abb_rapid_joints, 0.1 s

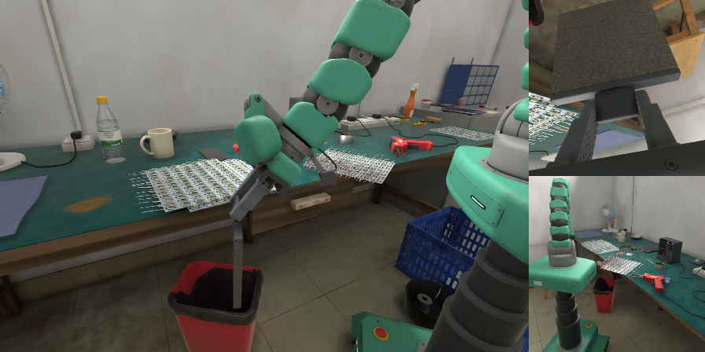R joints -28 11 4 32 12 -7 -15, 563 264 848, 56 27 -78, -43 91 0, 39. Torso joints 267. Camera 408 609 1067, 28 -87 -40, -95 -31 2
MoveAbsJ [-27.8,10.6,3.6,32.1,11.6,-6.5,-15.4], vmax, fine, tool0;
g_MoveTo 39.0;
Set_torso [266.6];

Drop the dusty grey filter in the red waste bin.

MoveAbsJ [-27.8,10.4,3.5,32.1,11.8,-6.3,-15.5], vmax, fine, tool0;
g_MoveTo 0.2;
Set_torso [242.5];
